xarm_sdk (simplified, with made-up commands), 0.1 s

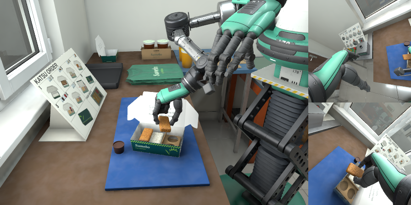R 517 -105 150, 15 -8 -99, 88 -45 17, 19, tips 15 22 124, 15 68 125, 7 44 67, -10 41 59, -22 41 54. L 501 124 397, 0 0 -100, -100 0 0, 96, tips 15 12 123, 21 -106 124, 4 -106 125, -13 -107 122, -28 -104 102. Base. Camera 861 429 568, -44 -76 -48, -86 51 -3
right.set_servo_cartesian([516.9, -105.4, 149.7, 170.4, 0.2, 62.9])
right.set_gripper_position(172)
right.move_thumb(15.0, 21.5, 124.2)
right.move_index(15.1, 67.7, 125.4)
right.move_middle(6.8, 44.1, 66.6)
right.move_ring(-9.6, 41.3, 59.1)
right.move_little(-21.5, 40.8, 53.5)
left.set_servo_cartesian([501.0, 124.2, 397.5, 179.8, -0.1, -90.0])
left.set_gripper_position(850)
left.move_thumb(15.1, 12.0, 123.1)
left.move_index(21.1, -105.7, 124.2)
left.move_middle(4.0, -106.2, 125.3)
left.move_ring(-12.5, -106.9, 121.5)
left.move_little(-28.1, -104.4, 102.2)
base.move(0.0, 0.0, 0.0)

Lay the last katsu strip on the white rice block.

right.set_servo_cartesian([515.5, -134.5, 121.2, 168.6, 0.4, 53.5])
right.set_gripper_position(39)
right.move_thumb(15.3, 27.5, 123.4)
right.move_index(15.7, 62.1, 124.3)
right.move_middle(6.8, 44.2, 66.5)
right.move_ring(-9.6, 41.3, 59.0)
right.move_little(-21.3, 40.9, 53.4)
left.set_servo_cartesian([500.8, 123.9, 397.6, 179.8, 0.0, -90.0])
